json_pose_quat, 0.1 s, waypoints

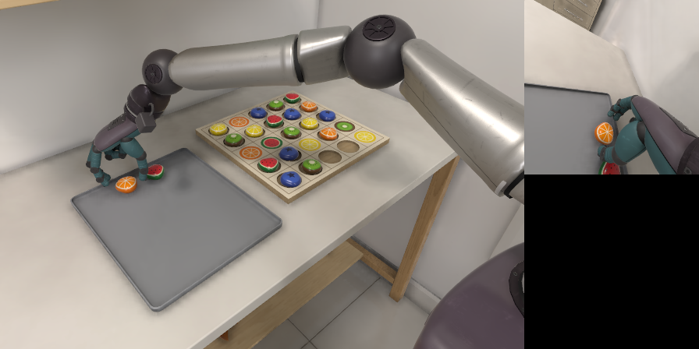R 691 351 787, 0 0 -100, 43 90 0, 56, tips 15 11 124, 24 82 125, 7 82 125, -10 40 66, -21 39 59. Camera 53 424 1256, 66 -41 -62, -53 -85 0
{"arm": {"position": [0.691, 0.351, 0.787], "rotation": [0.001, 0.218, 0.976, 0.000], "gripper": 0.056, "thumb": [0.015, 0.011, 0.124], "index": [0.024, 0.082, 0.125], "middle": [0.007, 0.082, 0.125], "ring": [-0.010, 0.040, 0.066], "little": [-0.021, 0.039, 0.059]}}

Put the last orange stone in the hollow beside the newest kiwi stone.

{"arm": {"position": [0.692, 0.352, 0.772], "rotation": [0.001, 0.219, 0.976, 0.000], "thumb": [0.015, 0.010, 0.124], "middle": [0.007, 0.083, 0.125], "ring": [-0.010, 0.041, 0.065]}}
